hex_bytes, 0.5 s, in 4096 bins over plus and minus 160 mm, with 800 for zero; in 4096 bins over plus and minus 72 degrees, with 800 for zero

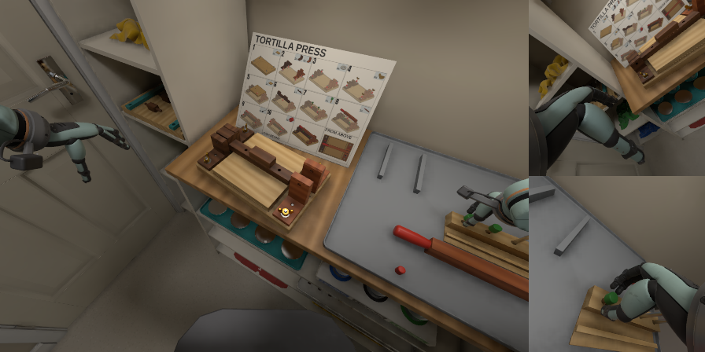R 488 453 227, 0 100 -1, 78 1 63, 30, tips 12 18 105, 20 61 105, 5 61 105. L -333 327 296, 0 100 1, -37 1 -93, 81, tips 13 10 103, 20 -88 105, 5 -90 105. Base. Camera 506, 0 79 61, 100 0 0

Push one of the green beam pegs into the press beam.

800800800800800800D577FE8648007FE7977FE800784801800800800800800800000800800800800800800800800800800800800
